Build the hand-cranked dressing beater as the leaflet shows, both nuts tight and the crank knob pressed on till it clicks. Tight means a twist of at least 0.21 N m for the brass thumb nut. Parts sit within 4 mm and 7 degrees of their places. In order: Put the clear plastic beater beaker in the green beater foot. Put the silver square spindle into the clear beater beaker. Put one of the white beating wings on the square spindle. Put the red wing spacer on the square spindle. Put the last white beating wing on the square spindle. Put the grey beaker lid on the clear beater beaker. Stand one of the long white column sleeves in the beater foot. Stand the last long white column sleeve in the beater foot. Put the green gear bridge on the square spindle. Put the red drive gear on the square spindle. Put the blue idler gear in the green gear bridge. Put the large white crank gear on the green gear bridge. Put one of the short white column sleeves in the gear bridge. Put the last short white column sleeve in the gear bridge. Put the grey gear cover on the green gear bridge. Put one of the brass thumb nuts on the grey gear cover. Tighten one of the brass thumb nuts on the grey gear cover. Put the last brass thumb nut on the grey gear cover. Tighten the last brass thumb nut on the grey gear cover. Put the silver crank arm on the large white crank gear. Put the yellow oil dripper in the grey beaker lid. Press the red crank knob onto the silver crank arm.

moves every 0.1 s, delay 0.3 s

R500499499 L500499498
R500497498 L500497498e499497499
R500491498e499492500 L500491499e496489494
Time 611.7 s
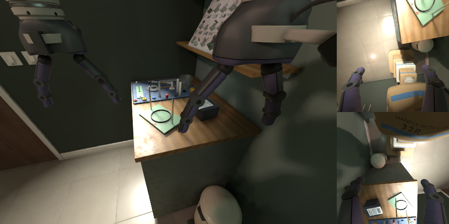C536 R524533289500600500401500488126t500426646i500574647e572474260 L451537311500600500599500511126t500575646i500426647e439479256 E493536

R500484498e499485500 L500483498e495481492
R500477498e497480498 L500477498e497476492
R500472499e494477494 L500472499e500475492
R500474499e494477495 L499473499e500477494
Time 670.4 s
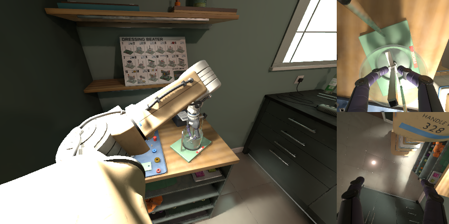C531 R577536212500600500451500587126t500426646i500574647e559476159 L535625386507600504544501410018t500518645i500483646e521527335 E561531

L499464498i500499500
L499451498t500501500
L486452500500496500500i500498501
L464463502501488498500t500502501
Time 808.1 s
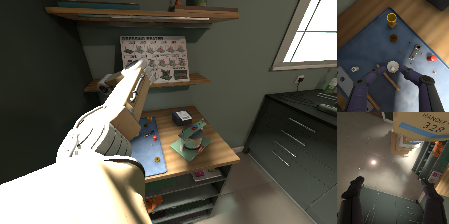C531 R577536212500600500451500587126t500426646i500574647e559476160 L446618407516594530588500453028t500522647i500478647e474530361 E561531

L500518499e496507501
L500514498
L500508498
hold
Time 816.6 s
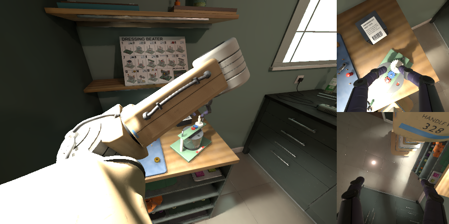C531 R576536212500600500451500587126t500426646i500574647e558476160 L538590396503594534598503482026t500522646i500478647e526512317 E561531

L436512509499494499500e486500523
L436514509500494499500e484503528
L438515509500494500500e481505530
L439516510500494500500
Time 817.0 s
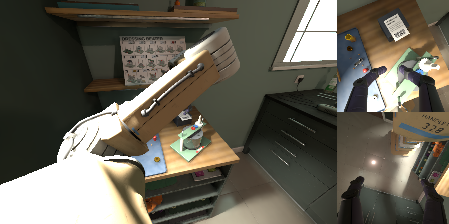C531 R577536212500600500451500587126t500426646i500574647e558476160 L511593399503594534599501490027t500522646i500478647e521510324 E561531

L438517511500494500500
L437517512500494500500
L439517512501494501500
L439518512501494501500
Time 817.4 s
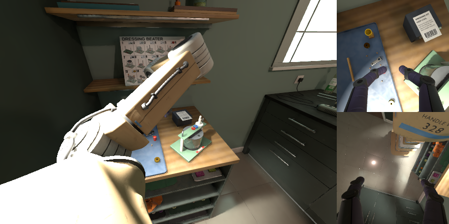C531 R577536212500600500451500587126t500426646i500574647e558476160 L484601404501594534600500499027t500522646i500478647e511513339 E561531

L439518513501495500500
L440519514501495500500
L440520514501495500500e451519522
L441521515501494500500e447519517
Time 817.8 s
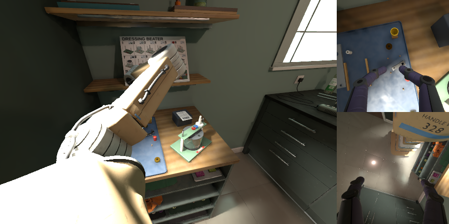C531 R577536212500600500451500587126t500426646i500574647e559476160 L458610410498594533600500507027t500522646i500478647e494520353 E561531

L443522515501494500500
L446522515501495501500
L451521514501496501500
L462518511502497500500
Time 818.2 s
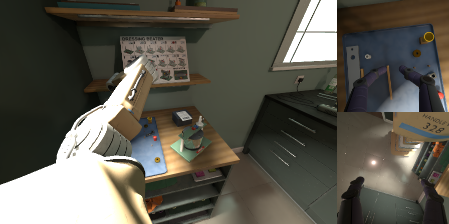C531 R577536212500600500451500587126t500426646i500574647e559476159 L432620417495594533599500516027t500522646i500478647e471529361 E561531

L476513507502498500500
L489506503
L497500501501499500500
hold
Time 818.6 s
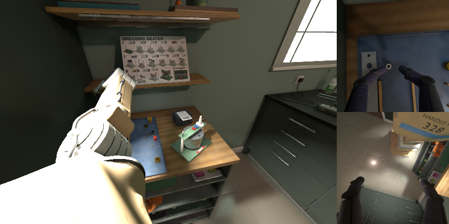C531 R577536212500600500451500587126t500426646i500574647e559476159 L415629422493594533598500520027t500522646i500478647e453539361 E561531

hold
hold
hold
L501498498
hold
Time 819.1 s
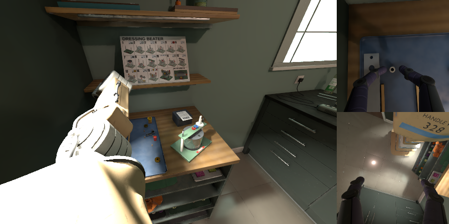C531 R577536212500600500451500587126t500426646i500574647e559476160 L414629423493594534598500521027t500522646i500478647e451540360 E561531

hold
hold
L499506496
L499514494
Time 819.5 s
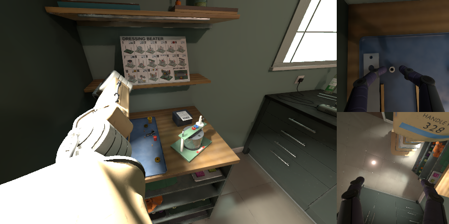C531 R577536212500600500451500587126t500426646i500574647e559476160 L415629423493594534598500521027t500522646i500478647e452539361 E561531

L499515495
L499512498
L500507498
L500501498
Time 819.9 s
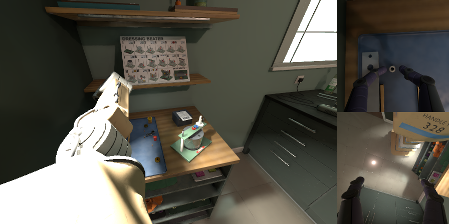C531 R577536212500600500451500587126t500426646i500574647e559476160 L414634422493594534598500521027t500522646i500478647e451542361 E561531

hold
Lt500495500i500505500
hold
Lt500495500i500505500
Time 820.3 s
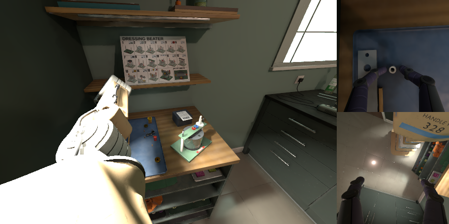C531 R577536212500600500451500587126t500426646i500574647e559476160 L414637422493594534598500521027t500522646i500478647e450543360 E561531

Lt500495500i500505500
Lt500495500i500505500
Lt500495500i500505500
Lt500498499i500503499
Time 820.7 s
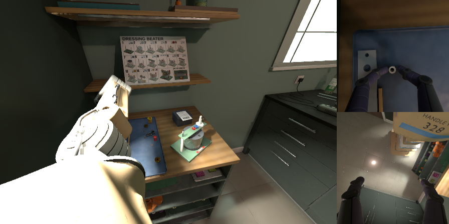C531 R577536212500600500451500587126t500426646i500574647e559476160 L414637422493594534598500521017t500517646i500483647e450543360 E561531

Lt500495497i500509496
Lt500491495i500515493
Lt500489495i500516493
hold
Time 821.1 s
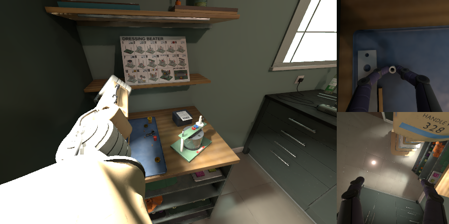C531 R577536212500600500451500587126t500426646i500574647e559476160 L414637422493594534598500521012t500514646i500485647e450543360 E561531

Lt500490496
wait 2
L506487497500501500500
L514476495500503500500
L528470492500506500500
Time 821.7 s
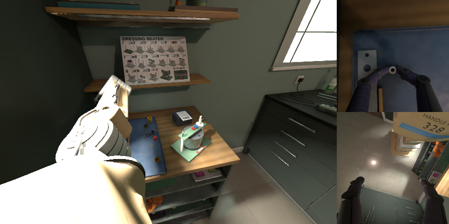C531 R577536212500600500451500587126t500426646i500574647e559476160 L414637422493594534598500521010t500513645i500486646e450543360 E561531

L542469490499510500500
L552469489499512500500e544473498
L556470488499512500500
L558471487499513500500
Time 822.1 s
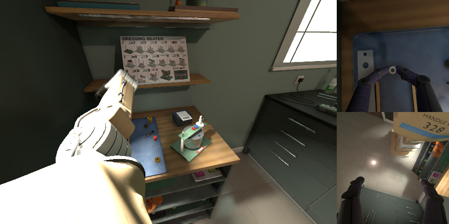C531 R577536212500600500451500587126t500426646i500574647e559476160 L423627420495594534599500514010t500513645i500486646e465534362 E561531

L557474487499513500500
L559475488499514499500
L559475488499514499500
L559476488499514500500
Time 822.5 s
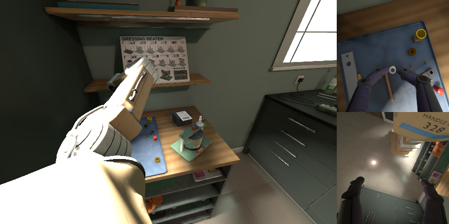C531 R577536212500600500451500587126t500426646i500574647e559476160 L447615415501594535600501496010t500513645i500486646e485524357 E561531

L560476488499514500500
L561477489499514499500e529485476
L560478490500514499500e524486476
L560478490500514500500
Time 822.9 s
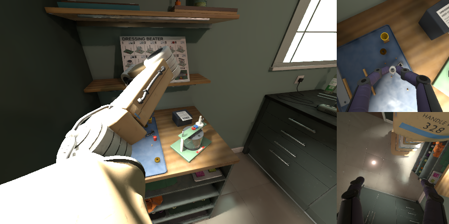C531 R577536212500600500451500587126t500426646i500574647e559476160 L473605411508594533597501475010t500513645i500486646e502517348 E561531

L559479490499514500500
L560481490499514499500
L561483491500514499500
L562484491500515500500
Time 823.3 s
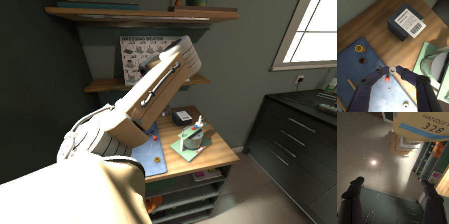C531 R577536212500600500451500587126t500426646i500574647e558476160 L500595407514594531590501456010t500513645i500486646e512512337 E561531

L561487491500515500500
L559495491500514499500
L553502492501513498500
L535511495501509499500
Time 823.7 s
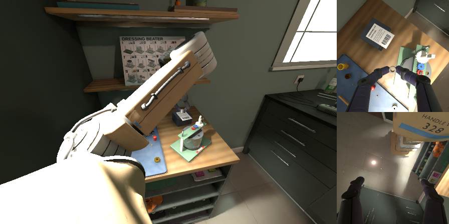C531 R577536212500600500451500587126t500426646i500574647e558476160 L527589403520594526578501437010t500513645i500486646e517512332 E561531

L519516497500505499500
L507511498
L500502499
hold
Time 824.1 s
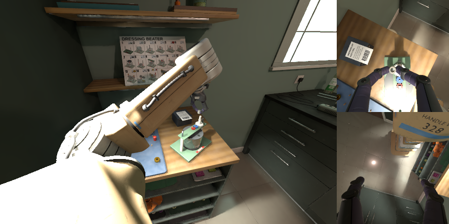C531 R576536212500600500451500587126t500426646i500574647e558476160 L547592401524594523567501426010t500513645i500486646e519517332 E561531

hold
hold
hold
L499499499
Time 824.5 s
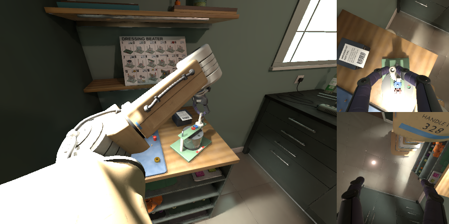C531 R576536212500600500451500587126t500426646i500574647e558476160 L548594401526594522566500425010t500513645i500486646e519517333 E561531

L498499499
Le498498501
hold
hold
hold
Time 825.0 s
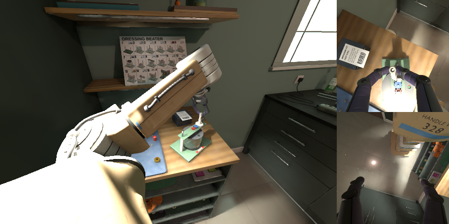C531 R576536212500600500451500587126t500426646i500574647e558476160 L547594401526594523566500425010t500513645i500486646e519517333 E561531

L501498498
L503499497501500500500
L504500497
L504499497
L505499497
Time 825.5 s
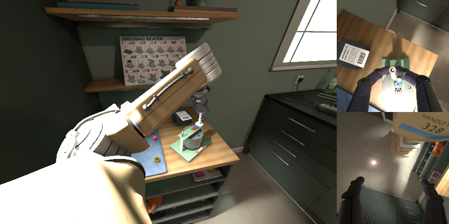C531 R576536212500600500451500587126t500426646i500574647e558476160 L548594401526594523566500425010t500513645i500486646e519517332 E561531

L505500497501500500500
L504501497
L503502497
L502502498
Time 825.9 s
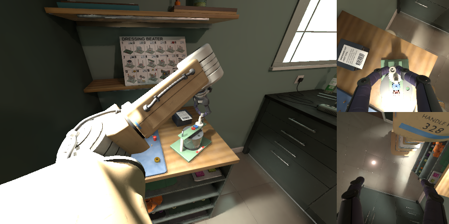C531 R576536212500600500451500587126t500426646i500574647e558476160 L550595400526594523566501425010t500513645i500486646e520518331 E561531

L500502498
L499503499
L499503499
L499503498
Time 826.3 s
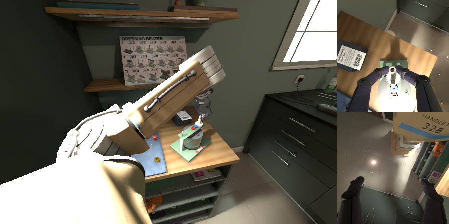C531 R576536212500600500451500587126t500426646i500574647e558476160 L552596400525594524566501425010t500513645i500486646e521519331 E561531

L499504498
L499504498
L499504498
L500503499
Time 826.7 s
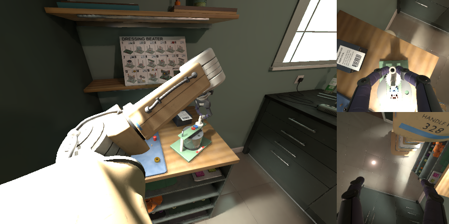C531 R576536212500600500451500587126t500426646i500574647e558476160 L551599400525594524566501425010t500513645i500486646e522520331 E561531

L500503499
L499504498
L499504498
L499504499
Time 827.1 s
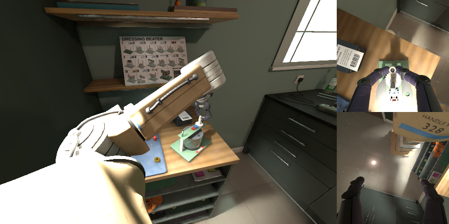C531 R576536212500600500451500587126t500426646i500574647e558476160 L552601400525594524566501425010t500513645i500486646e522521332 E561531

L499504499
L499503498
L499503498
L499503499
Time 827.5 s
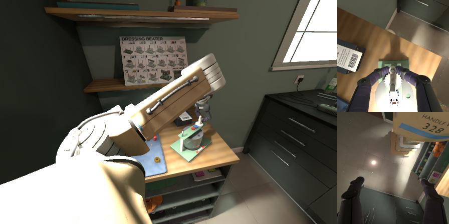C531 R576536212500600500451500587126t500426646i500574647e558476160 L551604400525594524566501425010t500513645i500486646e522523332 E561531

L499504499
L499503498
hold
hold
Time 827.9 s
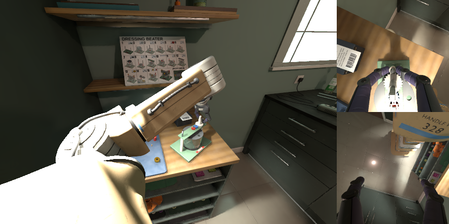C531 R576536212500600500451500587126t500426646i500574647e558476160 L551606400525594524566501425010t500513645i500486646e523524332 E561531

Lt500493497i500512495
Lt500498499i500504499
Lt500501500i500499500
Lt500503500i500497500
Lt500504500i500496500
Lt500503500
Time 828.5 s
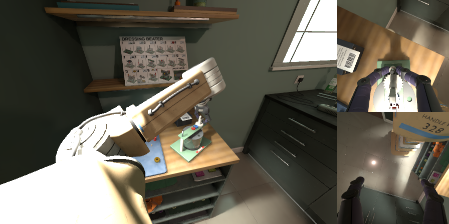C531 R576536212500600500451500587126t500426646i500574647e558476160 L551607400525594524566501425013t500515645i500485646e523525332 E561531

Lt500502500
Lt500502500
Li500499500
hold
L500498499i500499500
hold
L499496499
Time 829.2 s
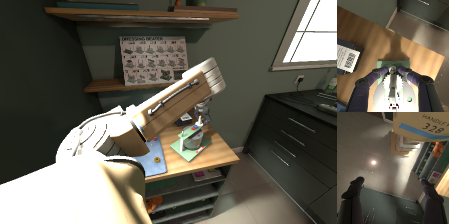C531 R576536212500600500451500587126t500426646i500574647e558476160 L551607400525594524566501425021t500520646i500481646e523525332 E561531

L499485498
L497471498t500502500i500498500
L489459498500495500500
L478454497500488500500i500498500
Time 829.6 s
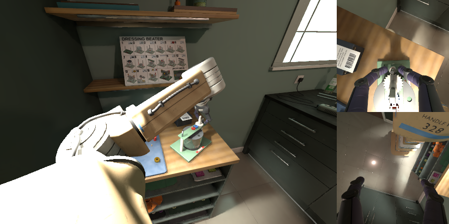C531 R576536212500600500451500587126t500426646i500574647e558476160 L551604400526594524566501425022t500520646i500481646e523523331 E561531

L462466495500479500500e497472482
L448483492499471500500
L443497490499468500500
L442505488499468501500
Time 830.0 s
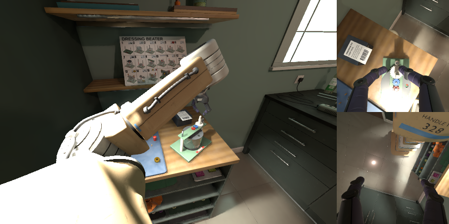C531 R576536212500600500451500587126t500426646i500574647e558476160 L542588399521593529579501438026t500522646i500479646e521512326 E561531

L442510486499468501500
L441513484499467501500
L441515482499467501500e503502497
L441516480500467501500
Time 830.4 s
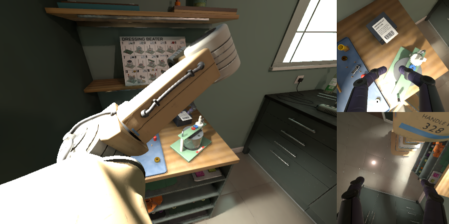C531 R577536212500600500451500587126t500426646i500574647e558476160 L517590395507594534598500481026t500522646i500479646e523509320 E561531

L441517477500468501500
L442519476499468501500
L441520474499467501500
L444519473500469501500
